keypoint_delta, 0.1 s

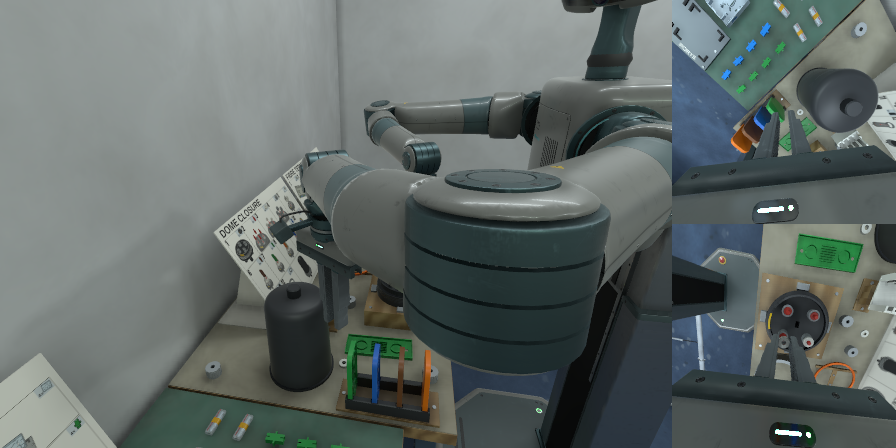R 185 465 792, 0 100 0, -98 0 19, 19. L -18 409 503, 0 100 0, -68 0 73, 16. Base. Camera 601, -2 41 91, 100 4 0

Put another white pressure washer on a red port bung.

R502503500490501501509501497 L500500501 B500500500
